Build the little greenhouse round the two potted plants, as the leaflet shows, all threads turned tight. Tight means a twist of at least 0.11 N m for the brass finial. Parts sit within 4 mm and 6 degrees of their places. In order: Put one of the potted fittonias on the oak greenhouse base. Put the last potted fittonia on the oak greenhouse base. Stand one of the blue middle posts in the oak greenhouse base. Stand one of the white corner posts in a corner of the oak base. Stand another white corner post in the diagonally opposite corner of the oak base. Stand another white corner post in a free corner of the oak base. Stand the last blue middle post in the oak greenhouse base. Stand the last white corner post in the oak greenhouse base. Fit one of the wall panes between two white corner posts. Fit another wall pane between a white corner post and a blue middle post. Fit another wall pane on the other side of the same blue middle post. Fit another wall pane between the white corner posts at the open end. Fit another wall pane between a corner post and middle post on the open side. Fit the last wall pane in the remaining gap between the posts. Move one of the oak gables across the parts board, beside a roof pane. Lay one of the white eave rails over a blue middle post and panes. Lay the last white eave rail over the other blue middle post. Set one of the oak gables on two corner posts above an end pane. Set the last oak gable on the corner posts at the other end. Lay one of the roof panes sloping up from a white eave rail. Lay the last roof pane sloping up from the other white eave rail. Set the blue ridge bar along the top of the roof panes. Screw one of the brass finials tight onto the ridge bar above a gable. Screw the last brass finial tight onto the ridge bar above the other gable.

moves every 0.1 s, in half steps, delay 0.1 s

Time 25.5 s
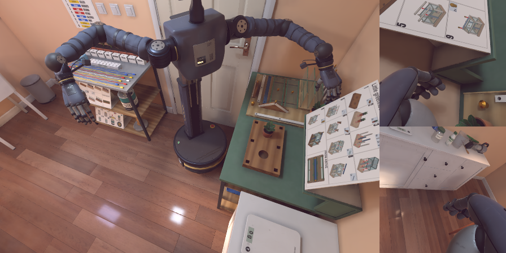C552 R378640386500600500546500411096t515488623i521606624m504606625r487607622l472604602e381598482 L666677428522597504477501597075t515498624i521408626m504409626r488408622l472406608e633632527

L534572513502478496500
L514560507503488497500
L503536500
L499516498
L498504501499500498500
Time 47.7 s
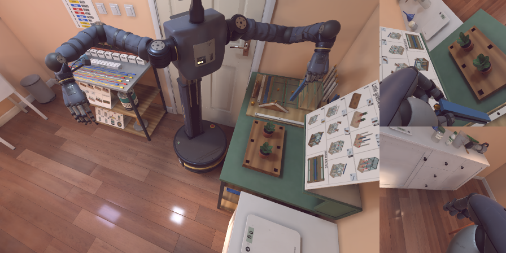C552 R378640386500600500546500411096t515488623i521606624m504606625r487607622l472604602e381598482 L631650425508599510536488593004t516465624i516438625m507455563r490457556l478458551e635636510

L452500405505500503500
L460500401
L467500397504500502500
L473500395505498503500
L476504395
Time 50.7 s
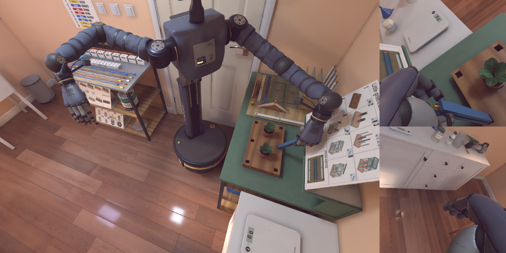C552 R378640385500600500546500411096t515488623i521606624m504606625r487607622l472604602e381598482 L611685363499597523541479589004t516465624i516438625m507455563r490457556l478458551e611644448

L487496534477500491500e537538573
L485498538475500489500
L484502537477500491500
L487504529482500494500
L492502519486500496500
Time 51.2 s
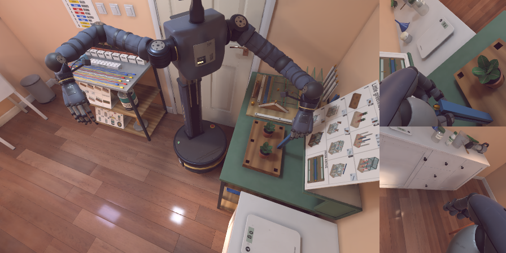C552 R378640386500600500546500411096t515488623i521606624m504606625r487607622l472604602e381598482 L608685371508600502539495592004t516465624i516438625m507455563r490457556l478458551e619654466

L496500508
hold
hold
hold
L498500501
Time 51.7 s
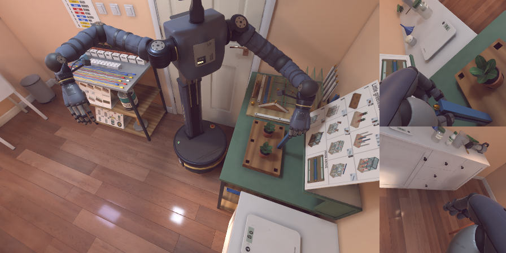C552 R378640386500600500546500411096t515488623i521606624m504606625r487607622l472604602e381598482 L607685372510600498539498592004t516465624i516438625m507455563r490457556l478458551e620656471

L498502504497500500500
L496504511495500497500
L494508515492500496500
L493512516492500496500
L496516514493500498500
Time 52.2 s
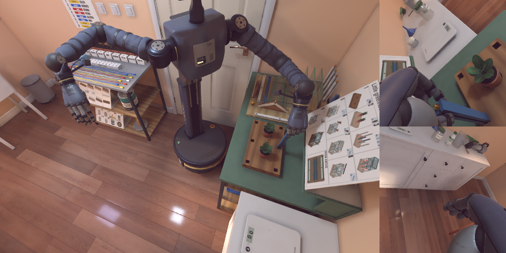C552 R378640386500600500546500411096t515488623i521606624m504606625r487607622l472604602e381598482 L606686375512599494539501592004t516465624i516438625m507455563r490457556l478458551e621658474

L498520507
L500516503
L500508500
hold
hold
Lt500492497i501509497
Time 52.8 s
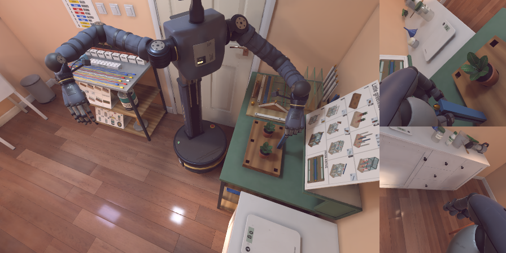C552 R378640386500600500546500411096t515488623i521606624m504606625r487607622l472604602e381598482 L606689376512599491539503592004t516465624i516438625m507455563r490457556l478458551e621660478

Lt500499500i500501500
Lt500502500i500499500
L500502500t500503500i500497500
Lt500503500i500496500
Lt500509500i500492500m500500502r500501502l500501501
Li500495500m500503504r501503503l501502504
Lm500502508r500501505l501501503
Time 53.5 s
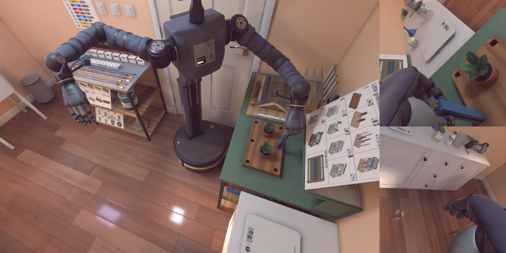C552 R378640386500600500546500411096t515488623i521606624m504606625r487607622l472604602e381598482 L606690376512599491539503592012t515471625i515433625m507455563r490457556l478458551e621660478

Lm500501507r500501504l501502505
L500500500m500499506l500500503
L500490500m500499504r500500502l500500503
L500470500r500500502l500500502
L501446502r500500502
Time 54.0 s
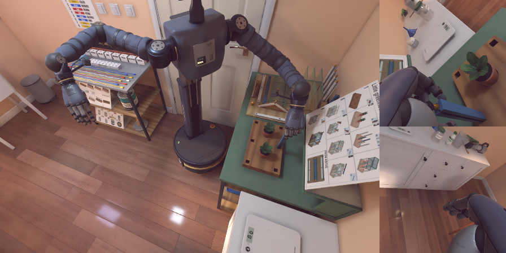C552 R378640386500600500546500411096t515488623i521606624m504606625r487607622l472604602e381598482 L606689376512599491539503592018t515477625i515430625m507457573r490459562l478460557e621660478

L504430505r500500502
L522430518500500497500r500500502l501500501
L550446542r500500502
L569466562500500497500
L580480572499500498500l500501501
